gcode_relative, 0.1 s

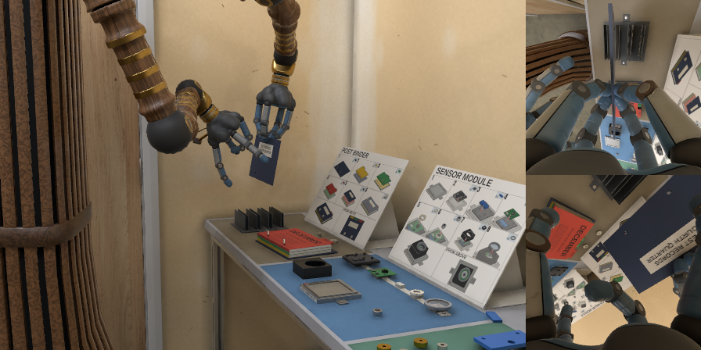R 452 302 263, 66 22 -72, 67 24 70, 65, tips 0 -110 179, 131 0 167, 0 -25 114, -131 0 167. L 511 420 311, -21 -6 -98, 46 88 -15, 3, tips 0 11 178, 12 -1 178, 1 -12 179, -11 1 177. Base. Camera 419 -1686 525, 3 99 -16, 100 -3 0

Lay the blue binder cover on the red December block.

T1 G91 G1 X-11.0 Y10.7 Z14.2 A1.3 B-4.1 C-0.5 S64.6
T2 G91 G1 X-8.7 Y-11.8 Z12.7 A-1.1 B3.3 C-0.1 S0.0
